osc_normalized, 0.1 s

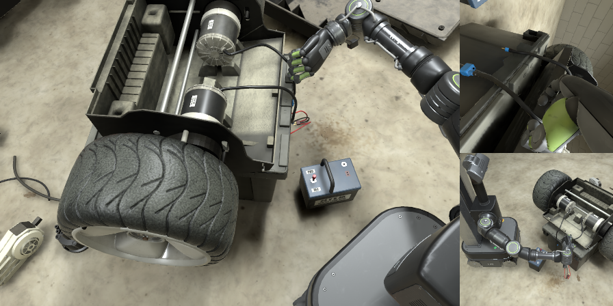R 628 -183 364, 71 52 -47, -59 81 0, 18, tips 18 27 98, 20 73 98, 6 50 70, -12 46 63, -26 44 58. Camera 172 295 1119, 42 -23 -88, -63 -77 -10

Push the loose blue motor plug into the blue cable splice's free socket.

[-0.010, 0.022, 0.000, 0.001, 0.007, -0.002, 0.58, 0.000, 0.000, 0.000, 0.000, 0.000, 0.000, 0.000, 0.000, 0.000, 0.000, 0.000, 0.000, 0.000, 0.000, 0.000]
